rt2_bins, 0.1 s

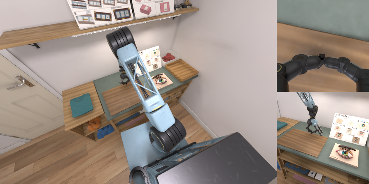R 772 43 57, 0 0 -100, 30 -95 0, 5, tips 0 -16 158, 30 113 166, 0 12 159, -30 112 167. Camera 8 178 903, 55 -21 -81, -36 -93 0

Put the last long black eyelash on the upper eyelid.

0 126 113 131 128 129 146 255 128 128 128 128 126 129 128 128 128 128 126 129
